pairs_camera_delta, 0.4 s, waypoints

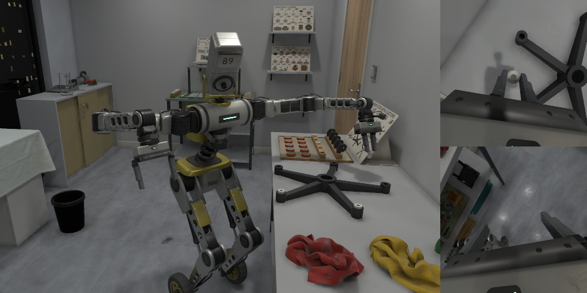R -201 112 1113, 23 97 1, -79 19 -59, 110. L 679 11 1539, 10 99 -10, -97 7 -25, 26. Base. Camera 634, 0 -95 -31

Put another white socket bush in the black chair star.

R: position x=+0 y=+0 z=+0 | L: position x=+18 y=+81 z=-82 rotation rx=-0.1 ry=+0.0 rz=-0.4 grip=-26 | base forward=+0 left=+0 turn_left=+0.0
